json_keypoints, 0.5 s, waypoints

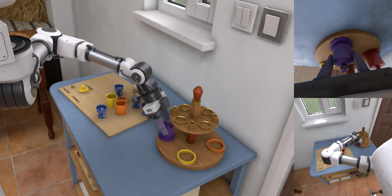R 687 -129 62, 21 -45 -87, 90 43 0, 49. Base. Camera 96 -630 644, 59 62 -51, 73 -68 3
{"arm": {"points": [661.5, -74.8, 165.7, 656.0, -143.3, 61.5, 718.1, -113.9, 61.5]}, "base": [0.0, 0.0, 0.000]}

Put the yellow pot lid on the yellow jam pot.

{"arm": {"points": [656.5, -63.4, 170.4, 644.6, -134.8, 66.2, 719.3, -99.4, 66.1]}, "base": [-0.1, 0.2, 0.000]}
